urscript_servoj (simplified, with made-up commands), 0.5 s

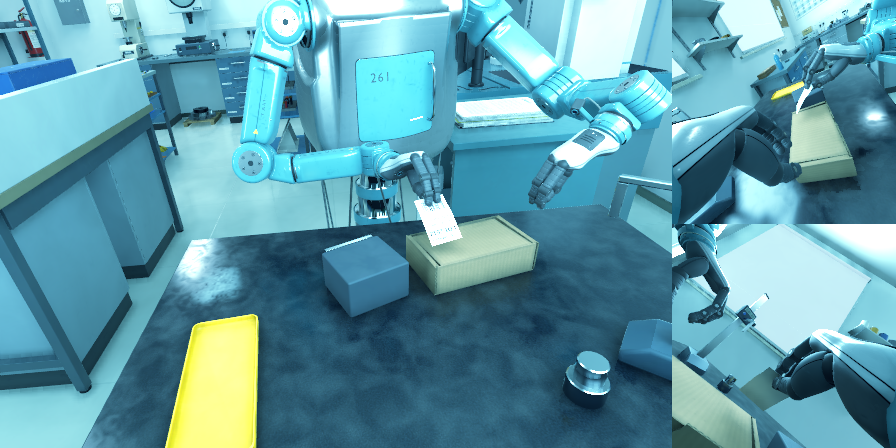R joints 13 26 -66 116 -78 -69 87, 435 -77 145, 85 0 -52, 52 0 85, 0, tips 15 42 123, 21 52 125, 3 52 126. L joints 48 27 -33 80 85 -79 -41, 503 115 134, -20 -26 -95, -33 93 -19, 26, tips 16 -26 124, 21 -67 125, 4 -67 125. Torso joints 306. Base. Camera 1023 -439 477, -84 25 -48, 32 94 -8
right: servoj([0.2345, 0.4574, -1.1549, 2.0298, -1.3625, -1.2032, 1.5251])
right: rq_move(255)
right: set_thumb([0.015, 0.042, 0.123])
right: set_index([0.021, 0.052, 0.125])
right: set_middle([0.003, 0.052, 0.126])
left: servoj([0.8300, 0.4655, -0.5674, 1.4010, 1.4813, -1.3874, -0.7173])
left: rq_move(186)
left: set_thumb([0.016, -0.026, 0.124])
left: set_index([0.021, -0.067, 0.125])
left: set_middle([0.004, -0.067, 0.125])
set_torso([0.306])
set_base([0.000, 0.000, 0.0000])

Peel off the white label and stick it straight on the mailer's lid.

right: servoj([0.2812, 0.1931, -1.1676, 1.8175, -1.3998, -1.2342, 1.4685])
right: set_thumb([0.017, 0.057, 0.117])
right: set_index([0.020, 0.042, 0.120])
right: set_middle([0.005, 0.045, 0.122])
left: servoj([0.9354, 0.3980, -0.6986, 1.3849, 1.3711, -1.4470, -0.9009])
left: set_thumb([0.016, -0.027, 0.124])
set_base([0.000, 0.000, -0.0001])
